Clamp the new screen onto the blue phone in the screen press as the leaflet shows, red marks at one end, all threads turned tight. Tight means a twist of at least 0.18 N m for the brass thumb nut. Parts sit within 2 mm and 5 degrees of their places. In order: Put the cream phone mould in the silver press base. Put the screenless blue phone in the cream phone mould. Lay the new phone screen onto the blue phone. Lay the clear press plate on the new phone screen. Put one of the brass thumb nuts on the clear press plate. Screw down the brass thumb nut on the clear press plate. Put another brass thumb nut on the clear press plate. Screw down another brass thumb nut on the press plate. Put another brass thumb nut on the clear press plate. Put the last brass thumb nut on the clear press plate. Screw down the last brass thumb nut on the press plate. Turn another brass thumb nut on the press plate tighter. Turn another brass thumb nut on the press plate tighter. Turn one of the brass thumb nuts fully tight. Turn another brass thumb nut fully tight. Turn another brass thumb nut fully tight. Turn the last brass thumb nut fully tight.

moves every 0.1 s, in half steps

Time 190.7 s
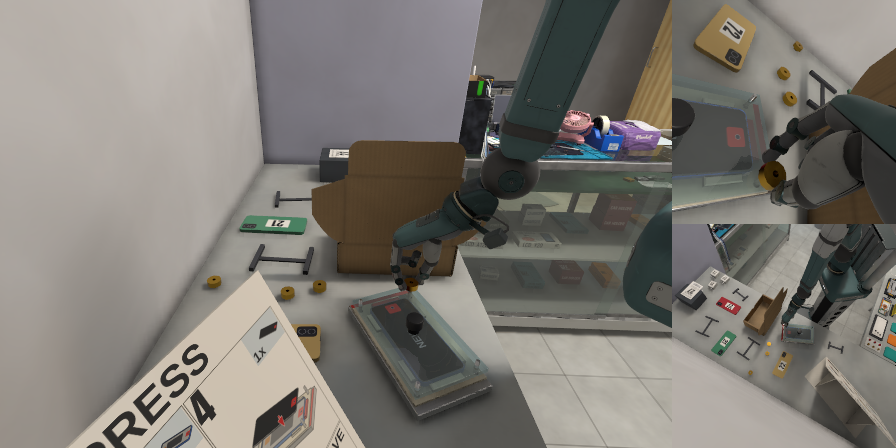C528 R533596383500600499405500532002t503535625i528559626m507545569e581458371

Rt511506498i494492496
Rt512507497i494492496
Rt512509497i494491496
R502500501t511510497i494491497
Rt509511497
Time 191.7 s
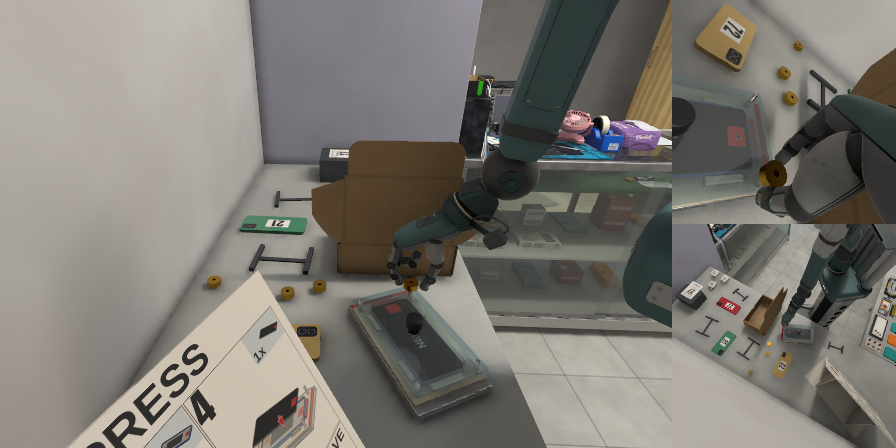C528 R533596383500600499405500532016t515525624i515568625m507545569e581458371

Rt486504500i513496500
Rt485507500i514493500
Rt491508500i508492500
Rt500510500i501491499
Rt508512499i495489497
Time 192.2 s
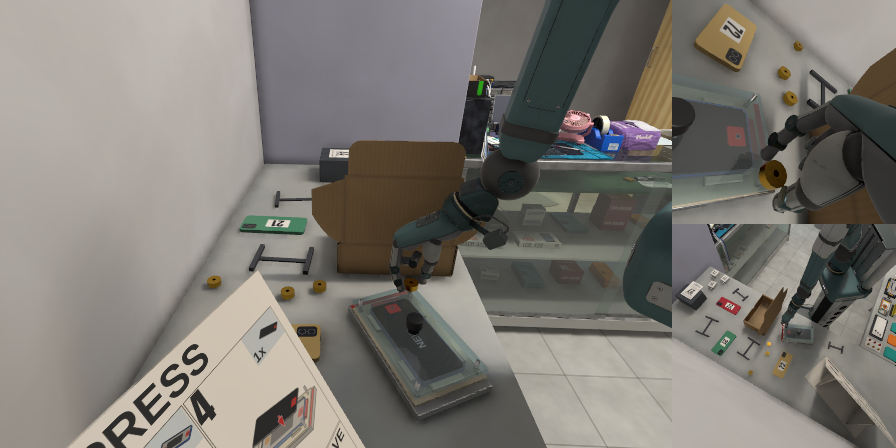C528 R533596383500600499405500532007t499531625i531561626m507545569e581458371

Rt510512498i493488496
Rt509506499i494492497
Rt509505499
Rt510505499i495492497
Rt511506498i494492497
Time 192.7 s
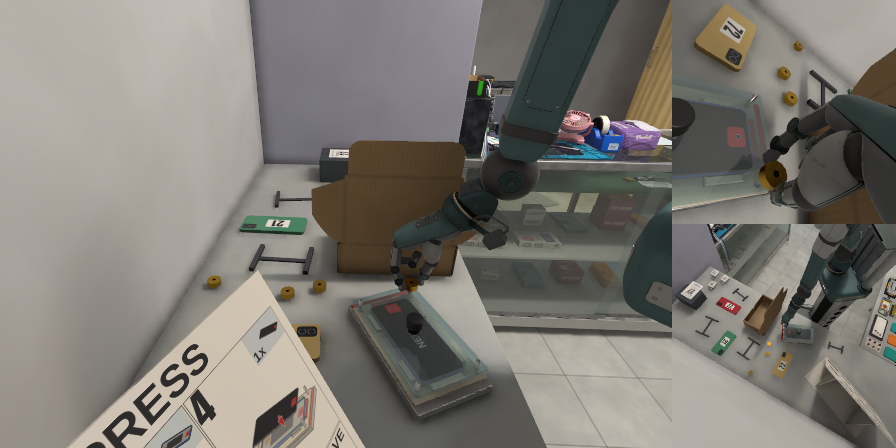C528 R533597383500600499405500532003t504534624i527559625m507545569e581458371

Rt511507498i493492497
Rt512508497i493492496
Rt511509497i494491496
Rt510511496i495490496
Rt508511497
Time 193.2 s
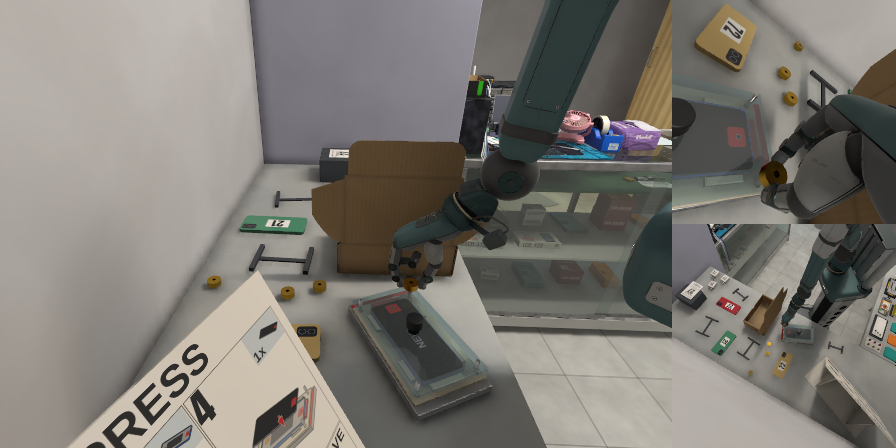C528 R533597383500600499405500532010t511529624i518563625m507545569e581458371

Rt503498500i498502500
Rt501495500i500505500
Rt499495500i501505500
Rt494497500i506502500
Rt488502500i511498500
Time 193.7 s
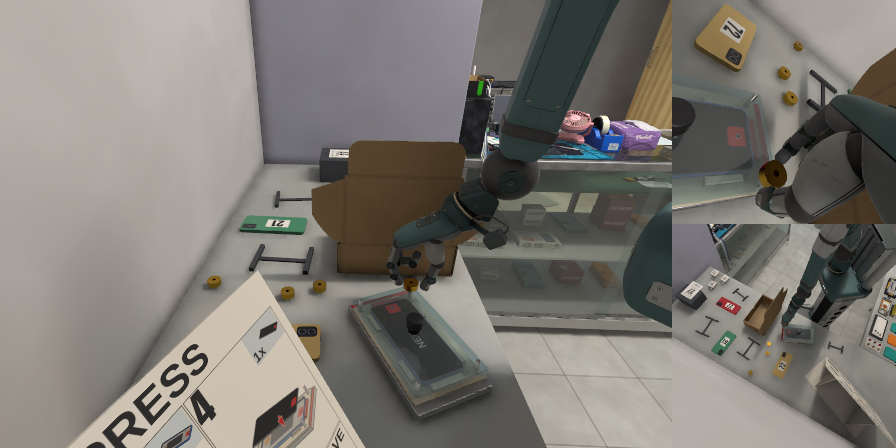C528 R533596383500600499405500532017t514524624i517569625m507545569e581458371

Rt485506500i514494500
Rt488508500i510492500
Rt496509499i504492499
Rt505511499i497490498
Rt510512499i494488497
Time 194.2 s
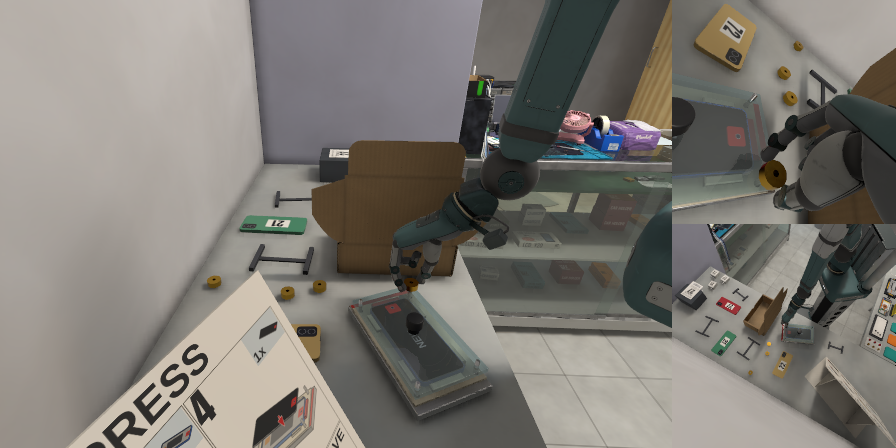C528 R533596383500600499405500532002t500535624i530559625m507545569e581458371

Rt510507500i494491498
hold
Rt509506499i494492497
Rt510506498i494492496
Rt511506498i493492496
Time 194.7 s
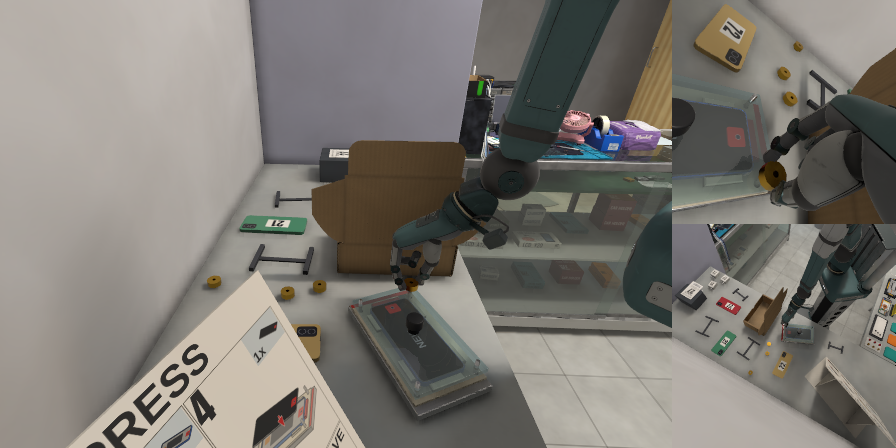C528 R533596383500600499405500532004t504533624i526560626m507545569e581458371

Rt512507497i494492496
Rt512509497i494491496
Rt511510497i495490497
Rt509511497
Rt504499500i497501500
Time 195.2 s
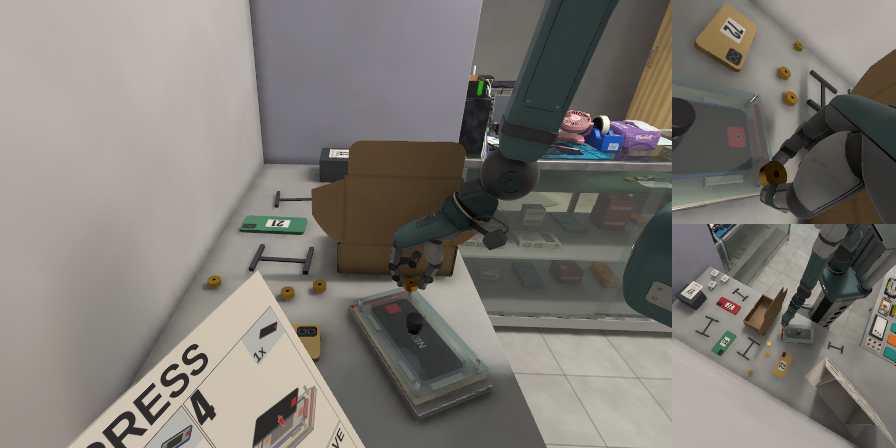C528 R533596383500600499405500532010t513529624i517564626m507545569e581458371

Rt502496500i499504500
Rt500495500i499505500
Rt497496500i503503500
Rt491499500i509500500
Rt486504500i514495500
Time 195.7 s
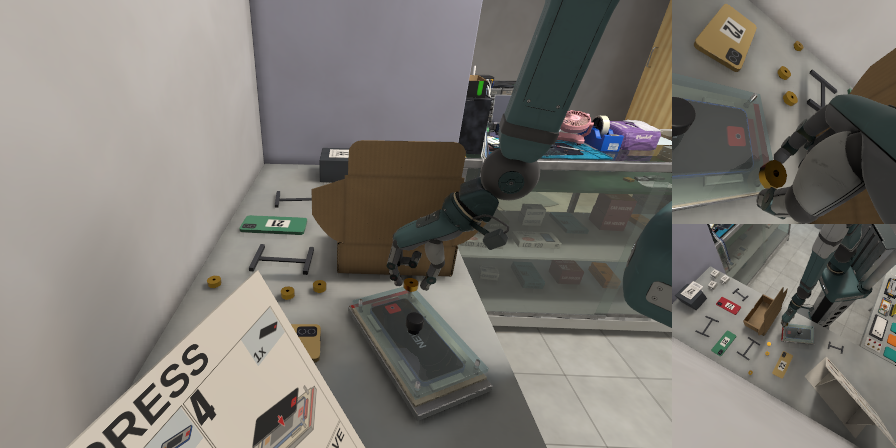C528 R533596383500600499405500532017t512524625i519568626m507545569e581458371

Rt486507500i513493500
Rt493509499i507492499
Rt501510499i499490498
Rt508512499i494488497
Rt509511499i493489497
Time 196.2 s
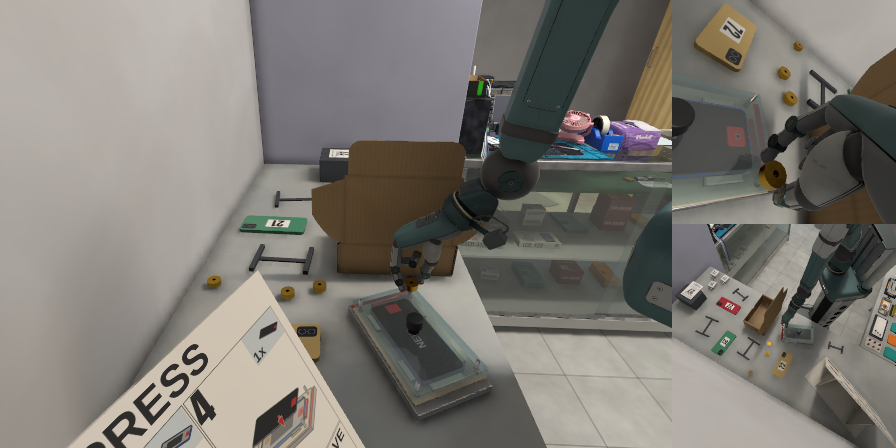C528 R533596383500600499405500532002t501535624i530558625m507545569e581458371

Rt509506500i494492498
Rt509506499
Rt510506499i495492497
Rt511506498i494492496
Rt511507498i493492496
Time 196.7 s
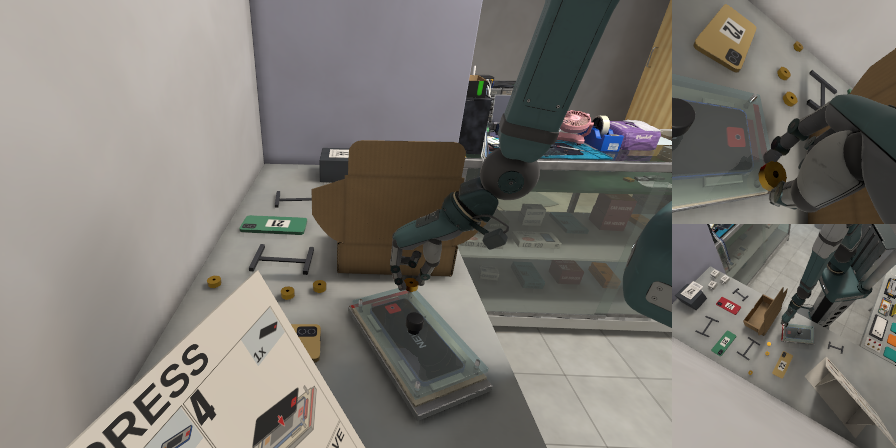C528 R533596383500600499405500532004t504533624i526560626m507545569e581458371

Rt512508497i493492496
Rt511509497i494490496
Rt510511497
Ri498489497
Rt504507498i500493498
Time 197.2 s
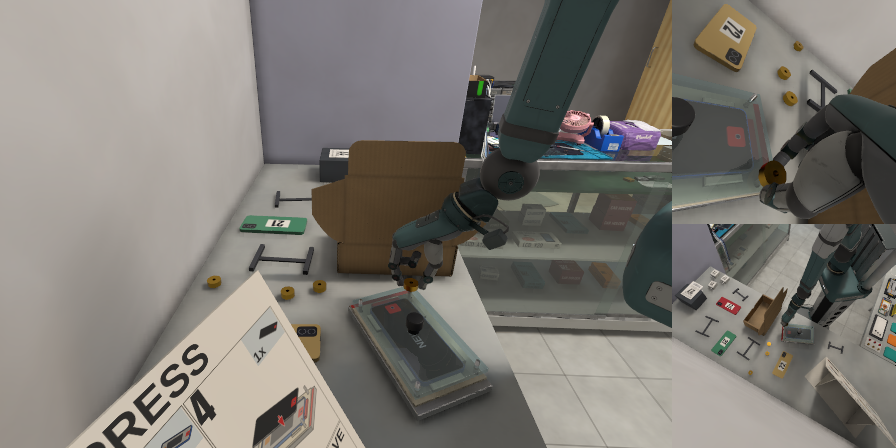C528 R533597383500600499405500532010t513529625i516564625m507545569e581458371

Rt502499499i500500499
Rt502494500i500505500
hold
hold
R500500500t500499500
